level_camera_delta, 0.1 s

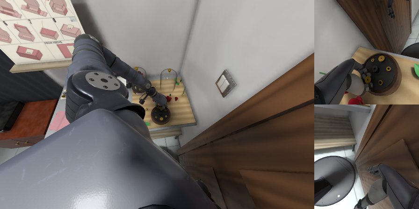R 183 729 -128, -34 90 -27, 60 43 68, 96, tips 15 -12 123, 21 106 124, 4 106 125, -13 107 122, -28 104 102. L 22 681 362, 0 100 0, -94 0 35, 15, tips 15 -31 125, 24 -61 126, 6 -61 125, -10 -43 56, -22 -42 51. Base. Head 51 60. Camera 1537, 0 87 50, 100 0 0

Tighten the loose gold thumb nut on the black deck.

R500500500 L500501499499534500485t501487497i499508498m500504499r500500500l501501501 B500500500 E499500
